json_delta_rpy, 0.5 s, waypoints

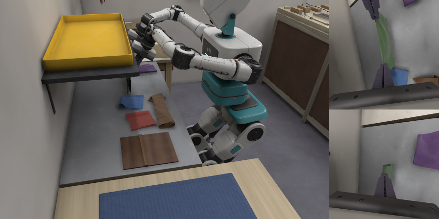R 543 -294 132, 51 5 -86, -86 2 -51, 2. L 542 -114 131, 51 -7 -86, -86 2 -51, 2. Base. Camera 657 1172 756, -19 -80 -56, -97 22 1

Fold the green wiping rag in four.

{"right": {"position": {"x": -0.3, "y": 0.0, "z": 0.0}, "grip": 0.00}, "left": {"position": {"x": -0.3, "y": 0.9, "z": 0.0}, "rotation": {"roll": 0.0, "pitch": 0.0, "yaw": -0.1}, "grip": 0.00}}
